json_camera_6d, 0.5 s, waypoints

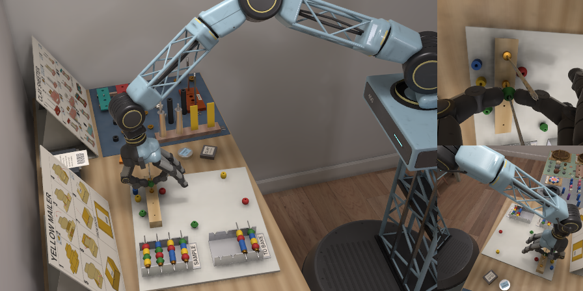R -202 114 1688, 16 74 65, 97 -25 4, 13, tips 0 -21 157, 30 95 176, 0 15 160, -30 95 176. Camera 1228, 0 -77 -63
{"arm": {"position": [-0.202, 0.114, 1.688], "rotation": [-0.189, -0.625, 0.757, 0.968, -0.247, 0.038], "gripper": 0.013, "thumb": [0.000, -0.021, 0.157], "index": [0.030, 0.095, 0.176], "middle": [0.000, 0.015, 0.160], "ring": [-0.030, 0.095, 0.176]}}

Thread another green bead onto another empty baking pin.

{"arm": {"position": [-0.202, 0.124, 1.696], "rotation": [-0.201, -0.627, 0.752, 0.967, -0.250, 0.050], "gripper": 0.016, "thumb": [0.000, -0.023, 0.158], "index": [0.030, 0.096, 0.176], "middle": [0.000, 0.016, 0.160], "ring": [-0.030, 0.096, 0.176]}}
